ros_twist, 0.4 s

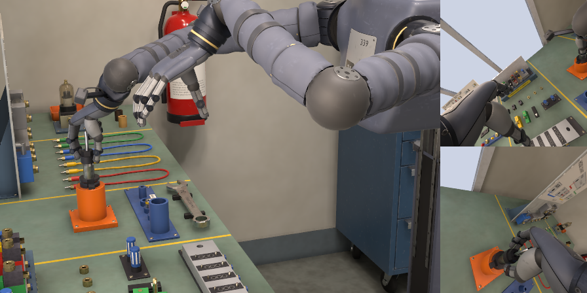R 680 -212 163, 0 0 -100, 64 -77 0, 37, tips 15 21 124, 24 72 125, 6 73 125, -10 41 59, -22 40 53. L 541 116 334, 0 0 -100, -100 0 0, 96, tips 15 12 123, 21 -106 124, 4 -106 125, -13 -107 122, -28 -104 102. Base. Camera 775 1385 697, -23 -92 -31, -97 25 -2

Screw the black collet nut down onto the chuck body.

right_twist: {linear: {x: -0.001, y: 0.001, z: -0.001}, angular: {x: 0.01, y: 0.00, z: 2.04}}
right_gripper: {position: 0.038}
right_thumb: {thumb_x: 0.000, thumb_y: 0.000, thumb_z: 0.000}
right_index: {index_x: 0.000, index_y: 0.000, index_z: 0.000}
right_middle: {middle_x: 0.000, middle_y: 0.000, middle_z: 0.000}
right_ring: {ring_x: 0.000, ring_y: 0.000, ring_z: 0.004}
right_little: {little_x: 0.000, little_y: 0.001, little_z: 0.009}
left_twist: {linear: {x: 0.000, y: 0.000, z: 0.000}, angular: {x: 0.00, y: 0.00, z: 0.00}}
left_gripper: {position: 0.096}
left_thumb: {thumb_x: 0.000, thumb_y: 0.000, thumb_z: 0.000}
left_index: {index_x: 0.000, index_y: 0.000, index_z: 0.000}
left_middle: {middle_x: 0.000, middle_y: 0.000, middle_z: 0.000}
left_ring: {ring_x: 0.000, ring_y: 0.000, ring_z: 0.000}
left_little: {little_x: 0.000, little_y: 0.000, little_z: 0.000}
cmd_vel: {linear: {x: 0.000, y: 0.000}, angular: {z: 0.000}}
